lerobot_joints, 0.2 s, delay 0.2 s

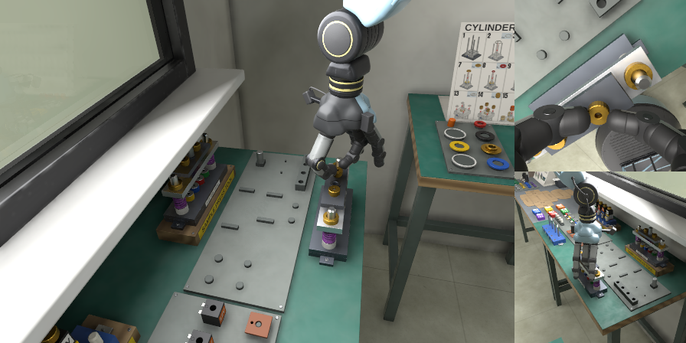R joints -1 44 -11 102 13 35 103, 726 -74 121, 0 1 -100, -51 -86 -1, 15, tips 0 -21 158, 30 99 175, 0 16 161, -30 95 176. Torso joints 569. Camera 611 511 561, 37 -71 -60, -90 -42 -7
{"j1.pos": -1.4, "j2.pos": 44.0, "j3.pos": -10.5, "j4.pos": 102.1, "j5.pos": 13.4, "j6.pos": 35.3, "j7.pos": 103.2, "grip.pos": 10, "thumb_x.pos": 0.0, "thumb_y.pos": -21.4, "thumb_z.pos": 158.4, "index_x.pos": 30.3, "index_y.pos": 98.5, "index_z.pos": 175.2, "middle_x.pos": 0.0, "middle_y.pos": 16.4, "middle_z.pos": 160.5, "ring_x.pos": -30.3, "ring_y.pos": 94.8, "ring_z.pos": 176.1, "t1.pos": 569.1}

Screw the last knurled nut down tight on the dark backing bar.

{"j1.pos": -5.3, "j2.pos": 44.7, "j3.pos": -15.5, "j4.pos": 102.1, "j5.pos": 18.8, "j6.pos": 35.8, "j7.pos": 120.5, "grip.pos": 10, "thumb_x.pos": 0.0, "thumb_y.pos": -22.4, "thumb_z.pos": 158.4, "index_x.pos": 30.3, "index_y.pos": 98.9, "index_z.pos": 175.1, "middle_x.pos": 0.0, "middle_y.pos": 17.5, "middle_z.pos": 160.5, "ring_x.pos": -30.3, "ring_y.pos": 94.4, "ring_z.pos": 176.2, "t1.pos": 569.2}
